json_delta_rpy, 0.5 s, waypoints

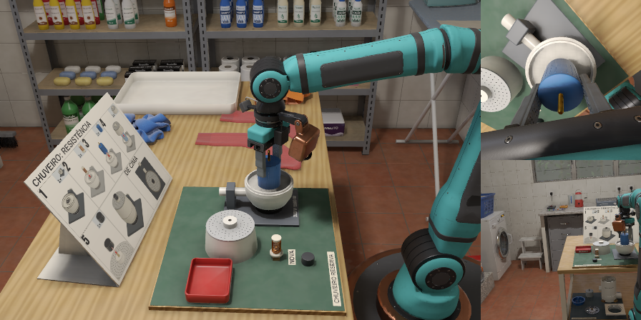R 508 -2 141, 0 0 -100, -61 -79 0, 55. Camera 564 1036 805, 1 -85 -53, -100 1 -3

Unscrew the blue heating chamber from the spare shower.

{"arm": {"position": {"x": -0.4, "y": -0.2, "z": -1.1}, "rotation": {"roll": 0.0, "pitch": 0.1, "yaw": -1.7}, "grip": 0.59}}
